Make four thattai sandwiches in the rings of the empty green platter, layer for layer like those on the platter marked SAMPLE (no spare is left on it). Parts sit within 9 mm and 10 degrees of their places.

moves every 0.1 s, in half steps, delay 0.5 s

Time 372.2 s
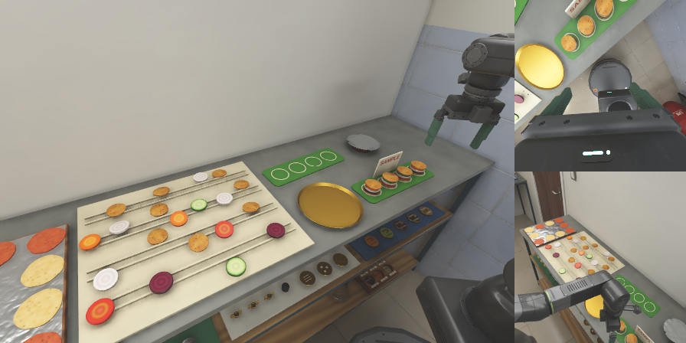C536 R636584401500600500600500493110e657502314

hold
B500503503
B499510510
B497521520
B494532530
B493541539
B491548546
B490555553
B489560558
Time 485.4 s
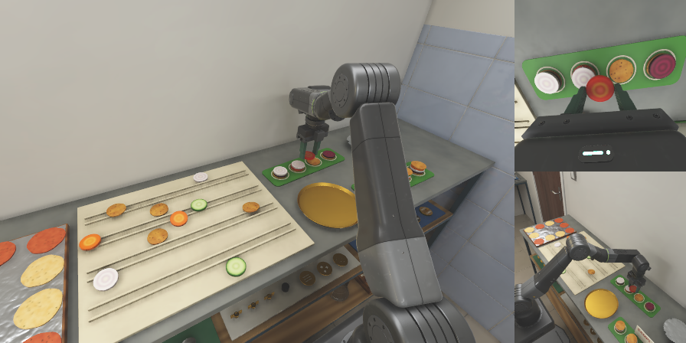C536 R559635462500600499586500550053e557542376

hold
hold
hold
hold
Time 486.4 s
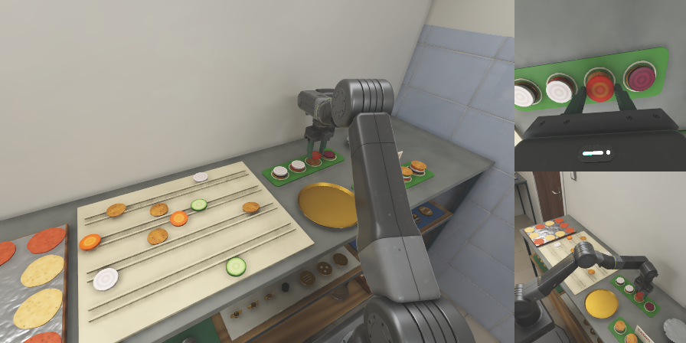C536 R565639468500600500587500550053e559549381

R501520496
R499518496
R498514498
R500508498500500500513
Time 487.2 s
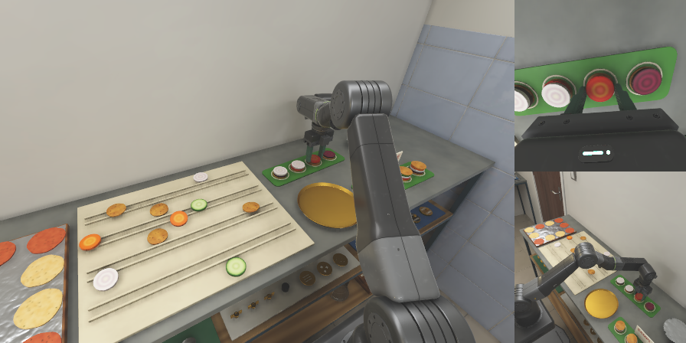C536 R564644468500600500587500550053e559550382

hold
R498490498
R497478496
R489462494
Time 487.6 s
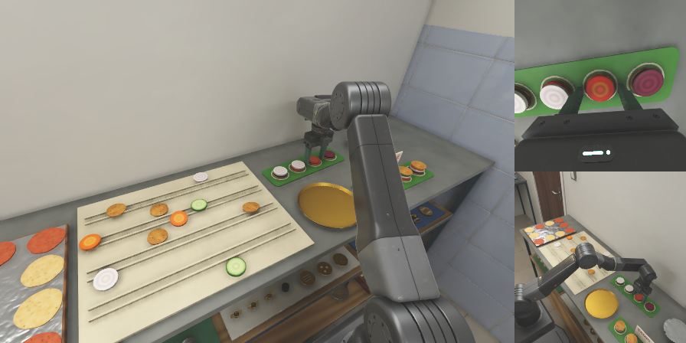C536 R564645468500600500587500550066e559550382

R476450490
R449452482
R421462474
R402476469
R396484466
R395492464
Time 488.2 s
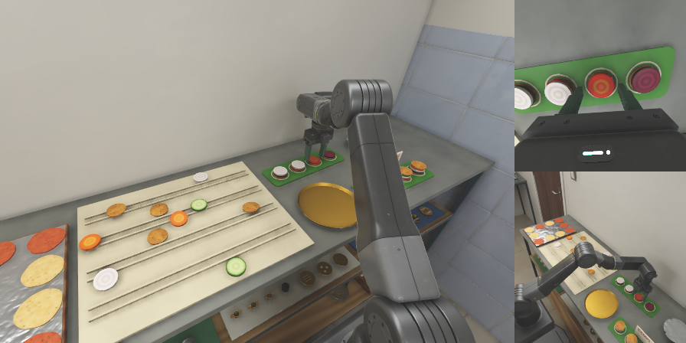C536 R563639468500600500587500550066e558547380

R394494466
R394498466
R393500464
R395498464
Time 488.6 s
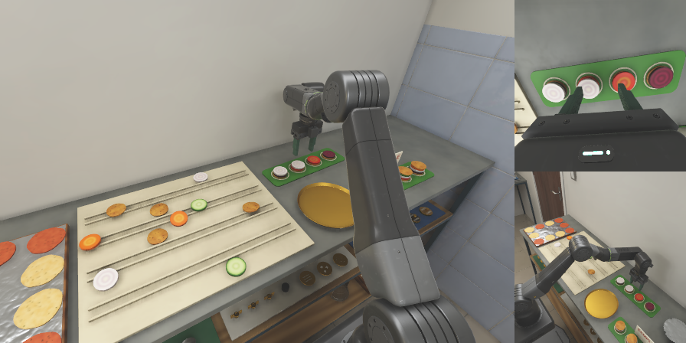C536 R545632462500600500587500550066e549542374

R395498464
R394498466
R394500466
R396500466
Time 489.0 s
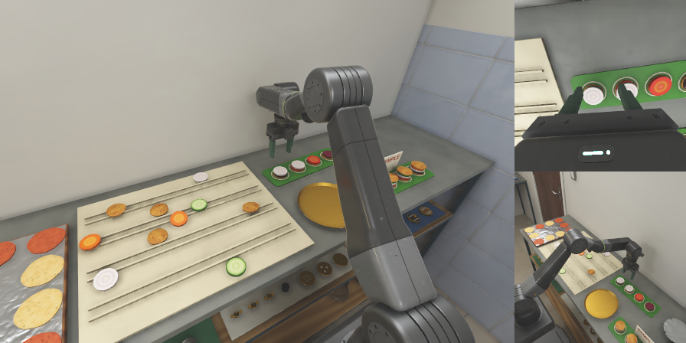C536 R522631455500600500587500550066e538540369

R396500466
R396504466
R396508466
R402512469
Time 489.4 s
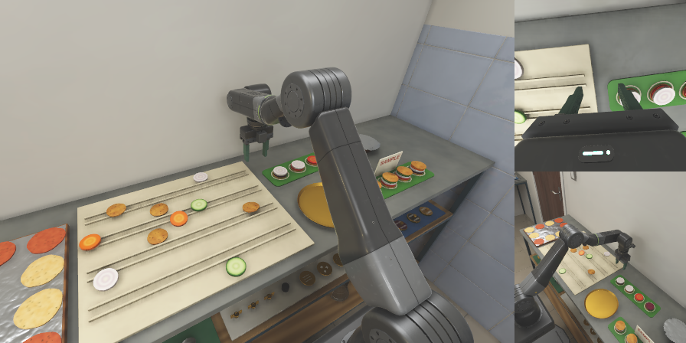C536 R498631447500600500587500550066e526542364

R415520471
R434524476
R451522483
R470516490
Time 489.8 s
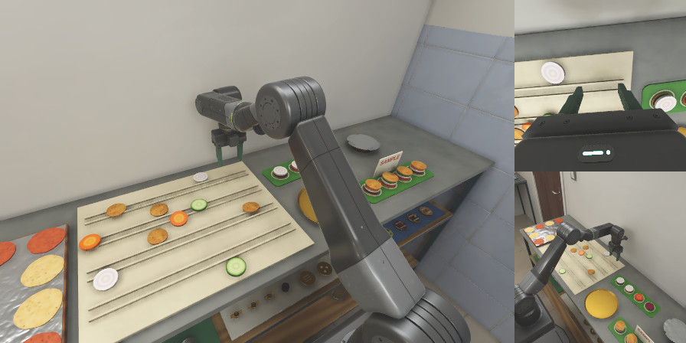C536 R475632440500600500587500550066e515547361

R485512494
hold
hold
hold
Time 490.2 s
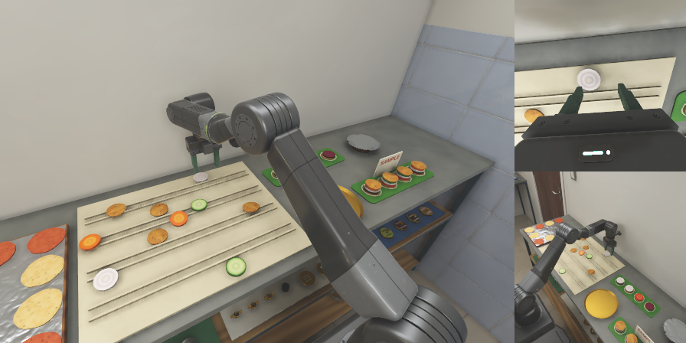C536 R458637434501600500587500550066e506554359

hold
hold
R504498499
hold
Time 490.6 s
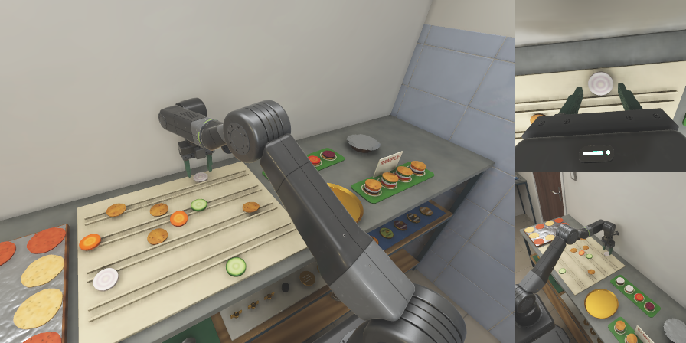C536 R454639433500600500587500550066e505556359

R504498499
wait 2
R502514500500500500497
R502530500
R502528500
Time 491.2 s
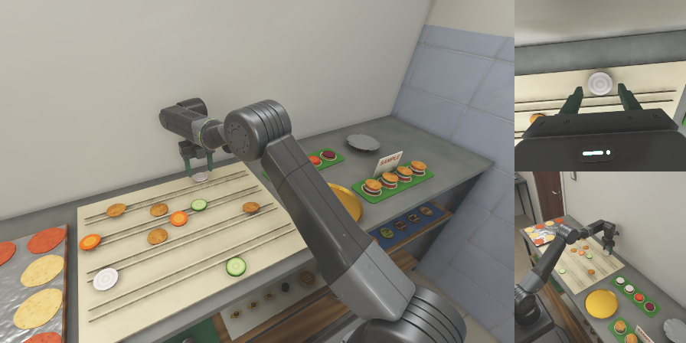C536 R455639433500600500587500550066e505555359

R502516500500500500497
hold
R502504498500500500497
hold
R502498500500500502497
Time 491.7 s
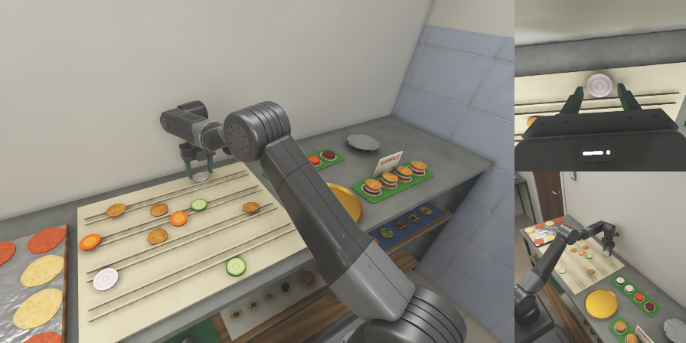C536 R455643433500600500587500550063e504557360

R502498500
R502498500500500500497
hold
hold
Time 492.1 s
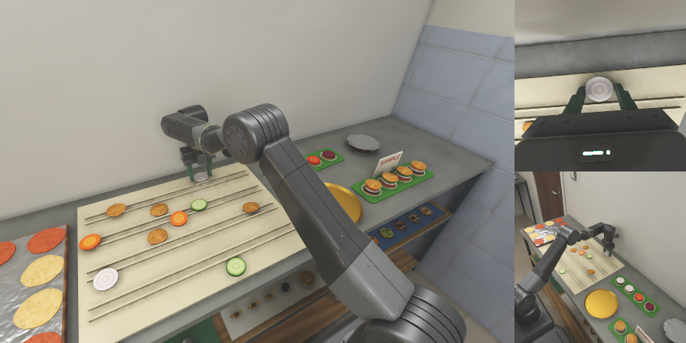C536 R455645433500600500587500550057e504558360

R502492498500500500497
R504482497
R506468501
R515456504
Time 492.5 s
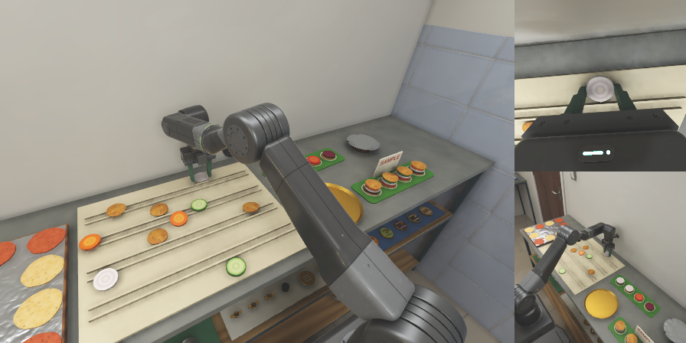C536 R455645434500600500587500550052e504558360

R538452512
R562454521
R585466529
R600476533
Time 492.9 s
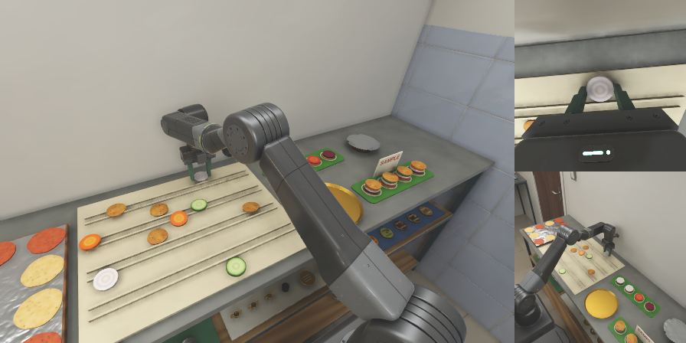C536 R455643433500600500587500550051e505556360

R607488536
R607494536
R607498536
R607498536
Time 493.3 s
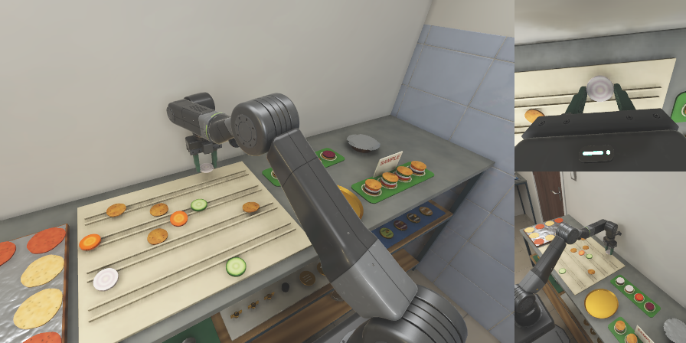C536 R464634437500600500587500550051e512549361

R605496536
R605498536
R605498536
R605498536
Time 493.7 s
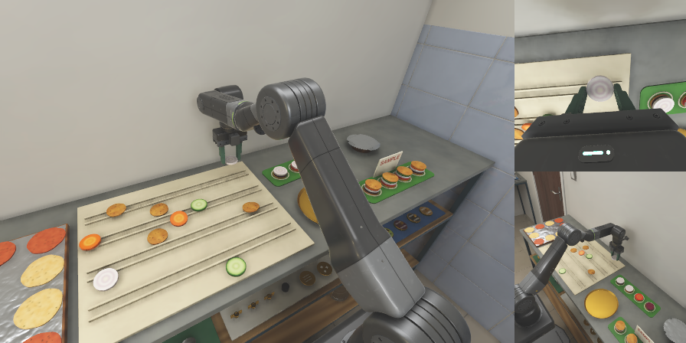C536 R487632445500600499587500550051e524544365

R604498534
R606500534
R607498536
R605498536
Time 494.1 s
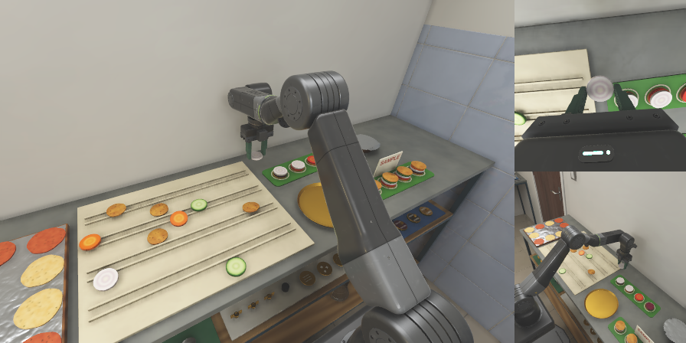C536 R510631454500600499587500550051e535543370

R603498535
R604500534
R605504536
R603506535
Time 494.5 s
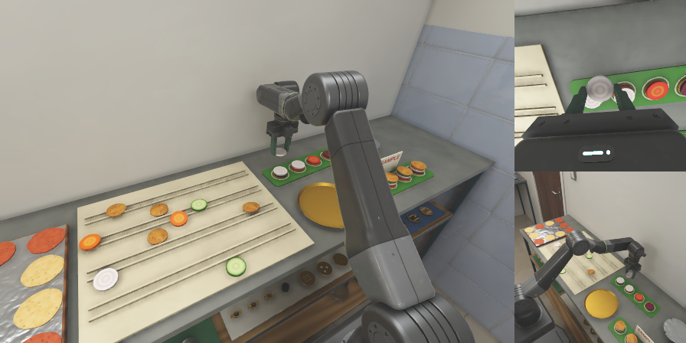C536 R534632462500600499587501550051e546545375

R596512532
R587516529
R568522522
R549522515
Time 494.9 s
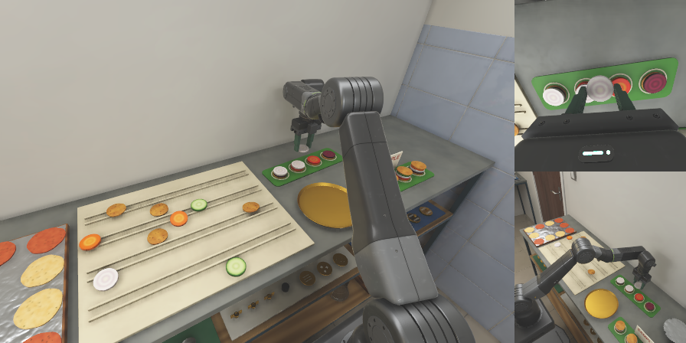C536 R557632471500600499587501550051e557550382

R528516510
R517510503
R506504499
R500500498502500500500
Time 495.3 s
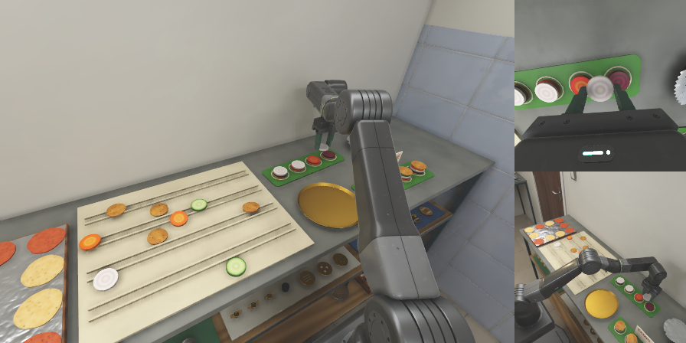C536 R577635478500600499587501550051e566559388

hold
hold
hold
hold
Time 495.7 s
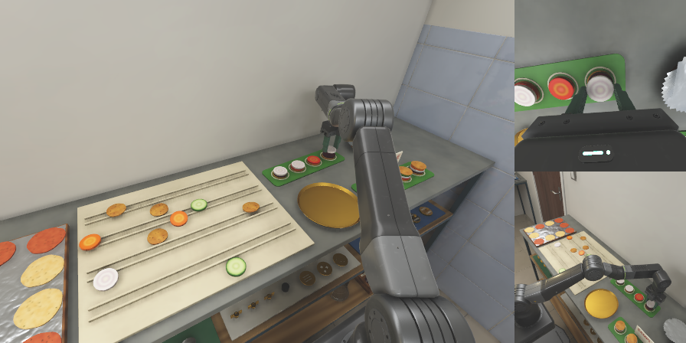C536 R583639480500600499587500550051e568563390

R497496496
R495496495
hold
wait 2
R500510498
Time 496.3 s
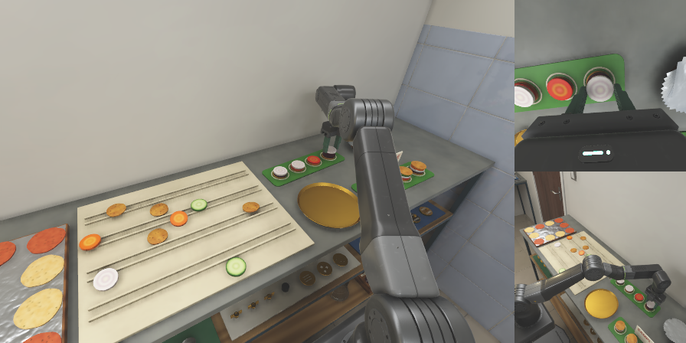C536 R583639480500600500587500550051e568562390

R500520498
R500518498
R500510498500500500514
hold
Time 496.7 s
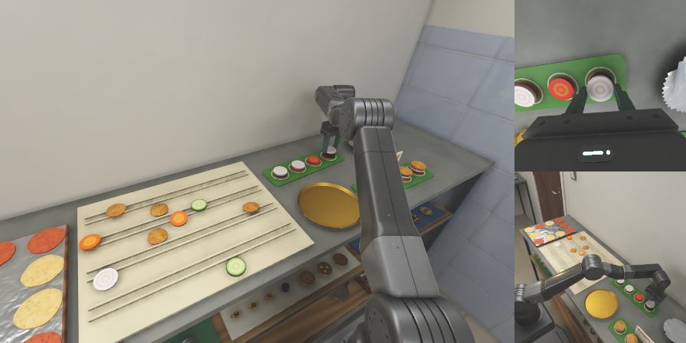C536 R582639480500600500587500550051e568562390

hold
hold
hold
hold
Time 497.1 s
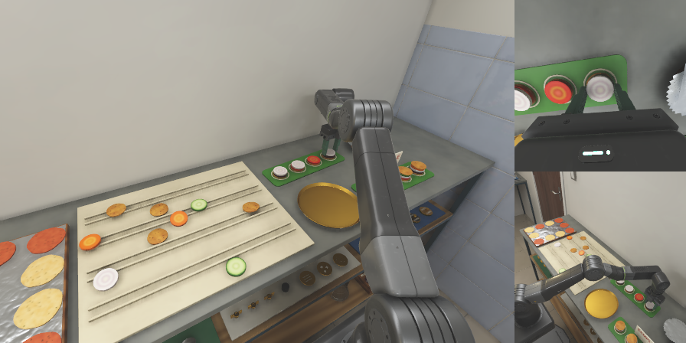C536 R582642480500600500587500550051e568563390

hold
hold
R499490496
R497480494
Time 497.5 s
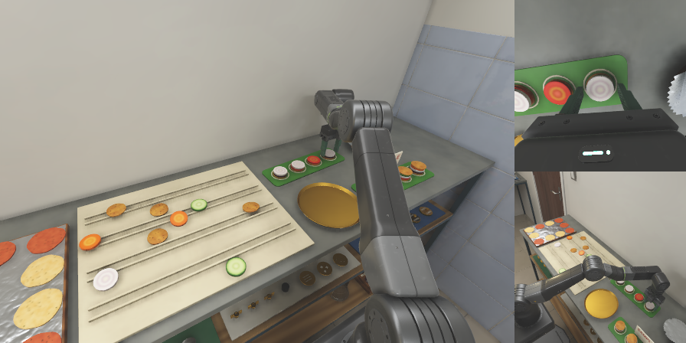C536 R582643480500600500587500550065e568563390

R488464488
R474454476
R455456456502500502500
R438468441
R426478430502500502500
R420486427502500502500
R420492425502500502500
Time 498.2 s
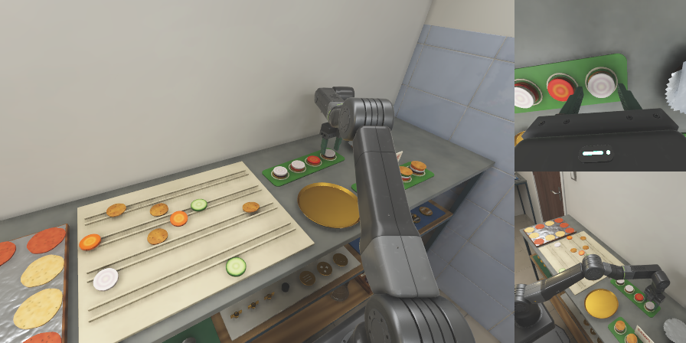C536 R581638479500600500587500550065e567558388

R420496425502500502500
R419498423503500504500
R419498423
R420498425500500502500
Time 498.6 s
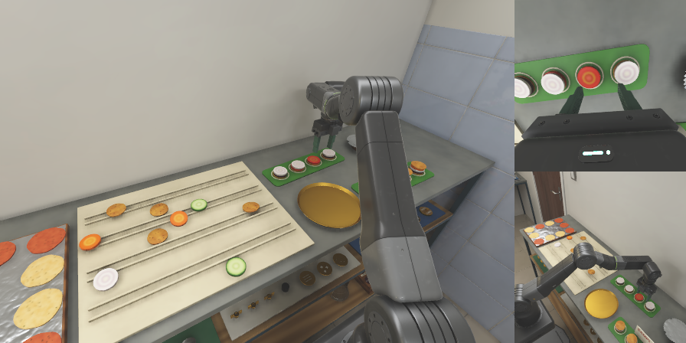C536 R567632466499600502587500550065e560541375

R420498425500500502500
R420498425503500504500
R420498425
R420498425
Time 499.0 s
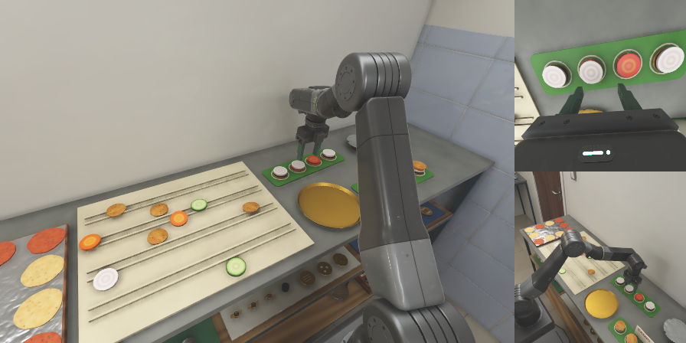C536 R549632449497600504587501550065e553530363

R420498425500498502500
R420498425503500504500
R422498425503500504500
R422498427
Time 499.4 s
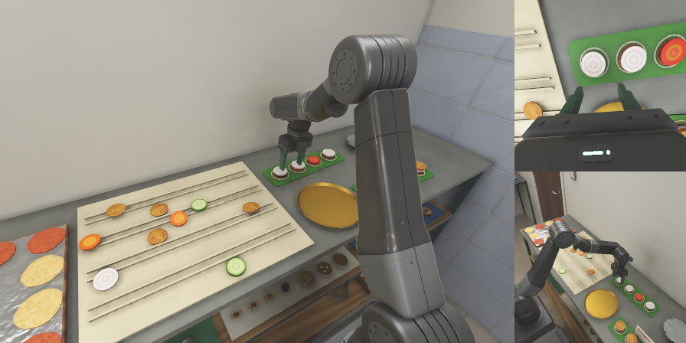C536 R531631433495600505587501550065e546523351

R420498427500500502500
R420498427503500504500
R422498425
R422498425
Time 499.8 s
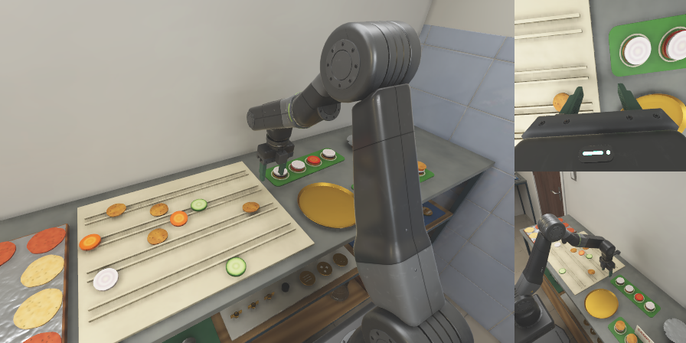C536 R516631419494600507587502550065e542519343

R422498427503500504500
R422500427
R422498425
R422498425500500502500
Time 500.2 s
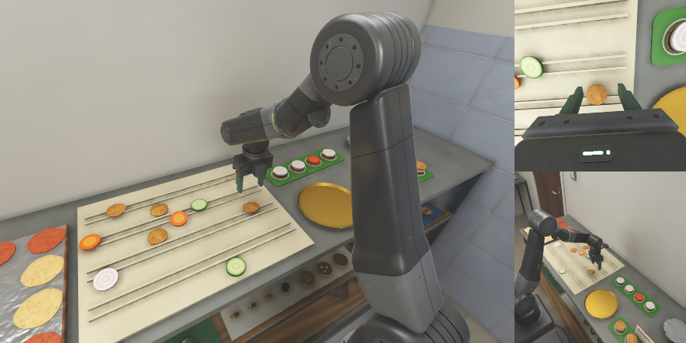C536 R496631401493599509586502550065e535515331

R422498427503500504500
R422500427
R422500427501500504500
R422498427503498504500
